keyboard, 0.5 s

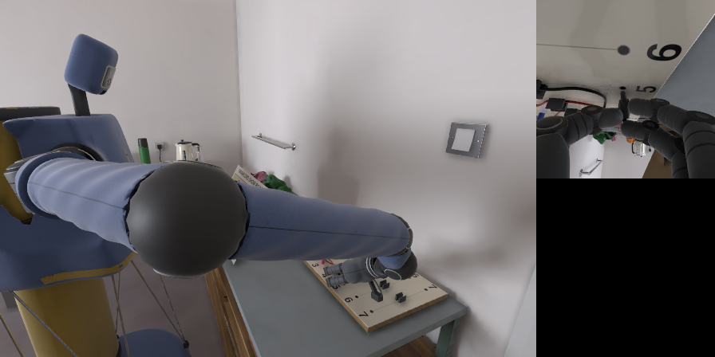R 213 521 674, -29 65 70, -93 0 -38, 1, tips 0 -15 159, 15 12 160, -15 5 160. Base. Camera 566, 0 29 96, 100 1 0

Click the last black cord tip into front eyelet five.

> d2 f3 s3 x1
